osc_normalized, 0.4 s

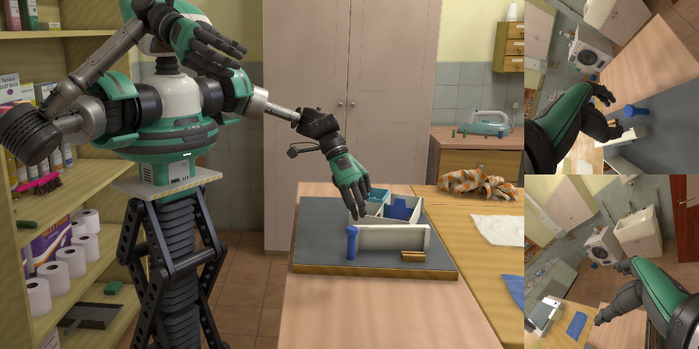R 474 -210 552, 71 59 -40, 61 -79 -8, 96, tips 15 -12 123, 21 106 124, 4 106 125, -13 107 122, -28 104 102. L 523 141 161, 20 26 -95, -78 63 1, 50, tips 15 -14 124, 24 -79 125, 6 -79 125, -10 -40 66, -21 -40 59. Base. Camera 1097 -861 596, -63 72 -29, 76 66 -1

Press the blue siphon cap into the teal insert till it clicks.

[0.000, 0.000, 0.000, 0.000, 0.000, 0.000, -1.00, 0.000, 0.000, 0.000, 0.000, 0.000, 0.000, 0.000, 0.000, 0.000, 0.000, 0.000, 0.000, 0.000, 0.000, 0.000, 0.017, -0.050, -0.064, -0.001, 0.006, -0.043, -0.04, 0.000, 0.000, 0.000, 0.000, 0.000, 0.000, 0.000, 0.000, 0.000, 0.000, 0.000, 0.000, 0.000, 0.000, 0.000, 0.000, 0.000, 0.000]
